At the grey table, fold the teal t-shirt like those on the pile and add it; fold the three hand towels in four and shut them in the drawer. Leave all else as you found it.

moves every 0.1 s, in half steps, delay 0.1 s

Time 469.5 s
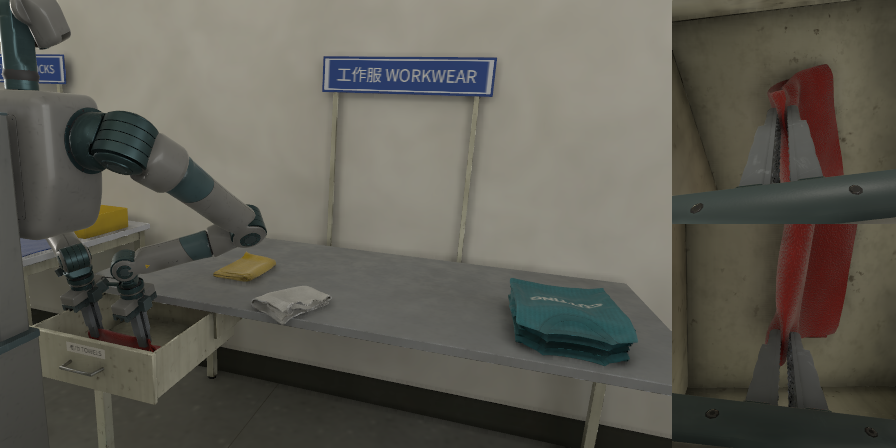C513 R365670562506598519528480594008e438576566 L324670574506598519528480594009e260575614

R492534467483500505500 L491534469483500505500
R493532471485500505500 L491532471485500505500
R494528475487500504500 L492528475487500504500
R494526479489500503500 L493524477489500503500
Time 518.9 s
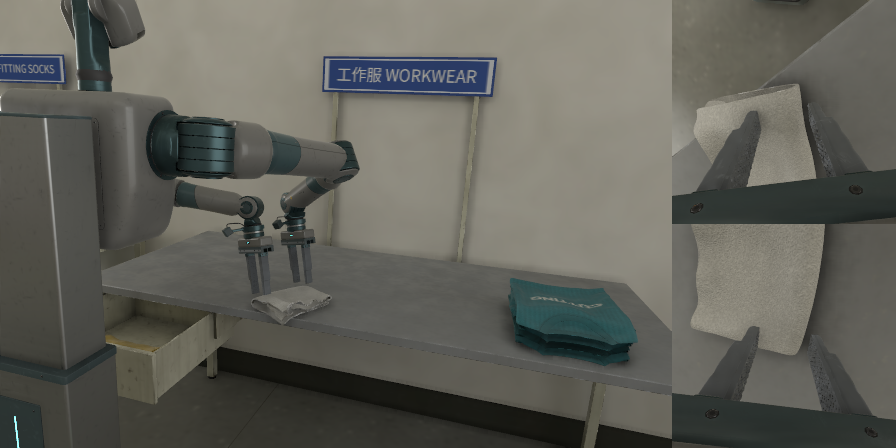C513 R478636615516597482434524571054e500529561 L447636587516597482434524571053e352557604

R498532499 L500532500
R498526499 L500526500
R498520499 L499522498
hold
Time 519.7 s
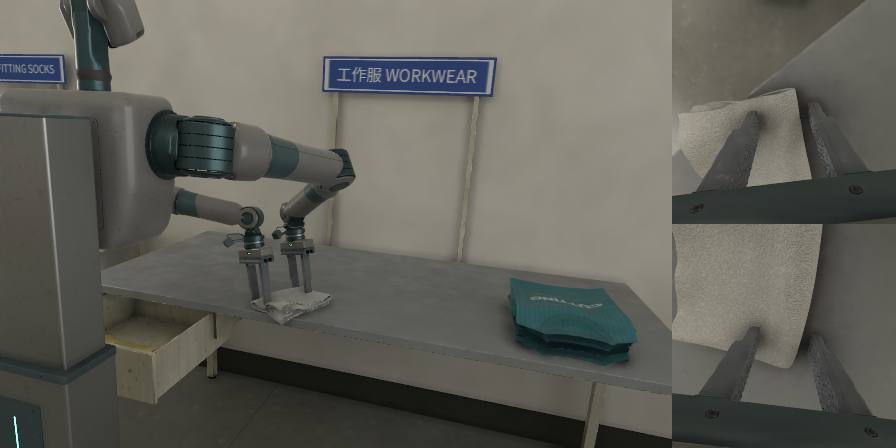C513 R477642615516597482434524571054e499533562 L448642587517597482434525571054e353560602

R499502496498500499496 L499504498500500500497
R501502496497500497491 L501504498498500499500
R502502493494500495500 L503504495496500495500
R504500493494500495495 L503504495494500495490
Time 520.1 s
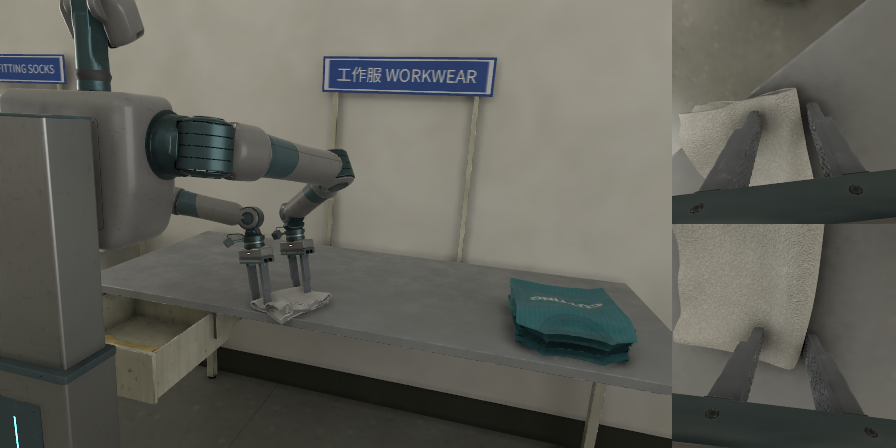C513 R478642615518597481434526571046e498533562 L448642587518597481434526571051e353561602

R504500493494500493500 L504504493494500493500
R506500492494500493494 L502502493494500495494
R505500490494500493500 L503502491494500493500
R503500491491500492496 L502502491492500494496
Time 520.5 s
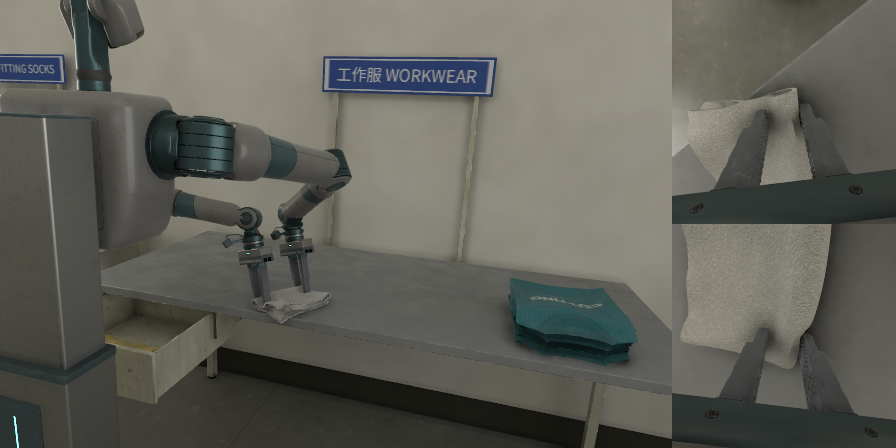C513 R478642614520595478435530570035e496533563 L449642586521595478435530570035e351562602

R503500491491500492500 L503502491491500492500
R504500493491500490494 L502502493491500492494e491510498
R505500490489500491500 L502502493489500491500
R504500493488500489496 L502504493489500491495
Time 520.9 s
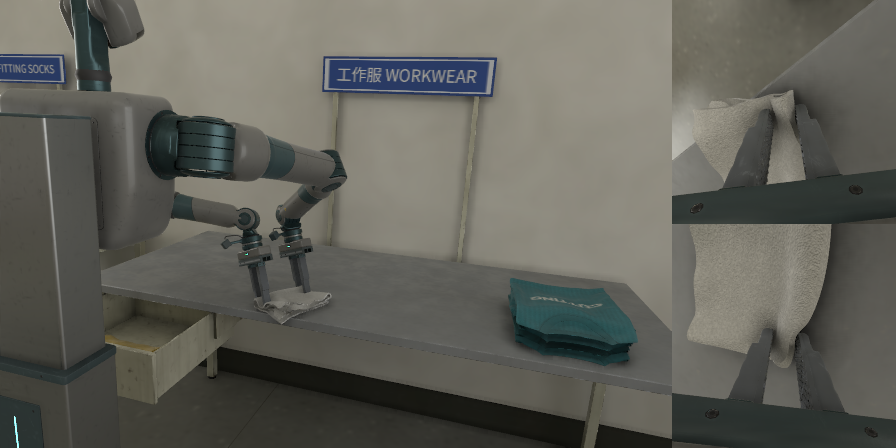C513 R479642613526593472437538568025e492534566 L450642585526592472437538568026e349564602

R505500490486500487500 L503504491486500487500
R504500493485500486500 L503502491486500487500
R504500493488500489500 L502502493489500491500
hold
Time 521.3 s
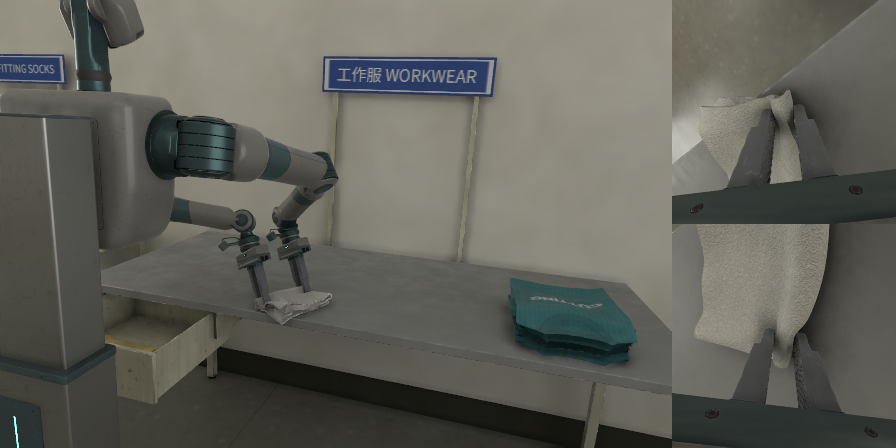C513 R480642613532588465440547565022e485536569 L450642584532588465440547565021e345568601

hold
R504502493499500498490 L501504496500500500490
R504502493499500498490 L501504496500500500490
R502502493500500500492 L501504496500500500490
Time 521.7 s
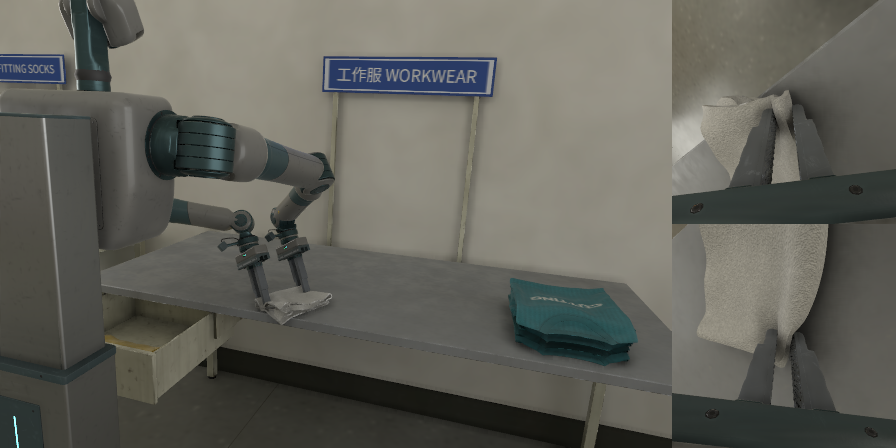C513 R480642613533588465441548564013e485537570 L451642584533588465441548564013e345568601

R501500496500500500493 L499502496500500500494
R501500498500500500493 L497504497500500500494
R501500498500500500493 L498504499500500500495
hold
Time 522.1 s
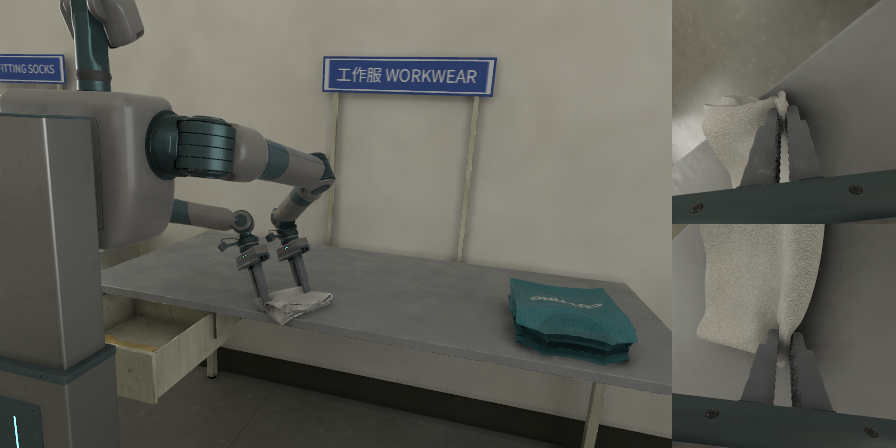C513 R480642612533588465441548564010e485537569 L451642584533587464441549564008e345568601

R499500498500500500495
R499500498500500500495
R499500498500500500495
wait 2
R503494495502500501500 L499498496503500503500
R504484493505500503500 L501490496506500507500
R508474491508502506500 L503480495509500508500
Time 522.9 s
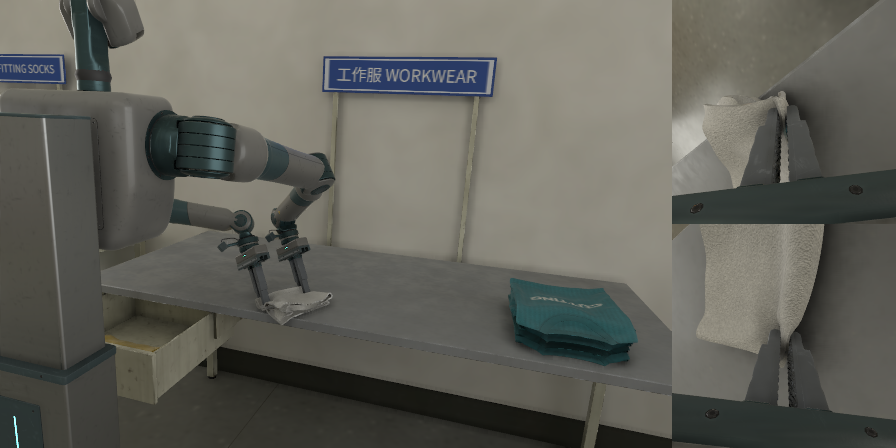C513 R480642612532588465440548564009e486536569 L451641584533588465441548565008e345567601

R508468491509502508500 L504470493509500510500
R507462489511502509500 L504462493511502509500
R507458489511502509500 L502456493512502511500
R505450490514502511500 L500452494514502513500
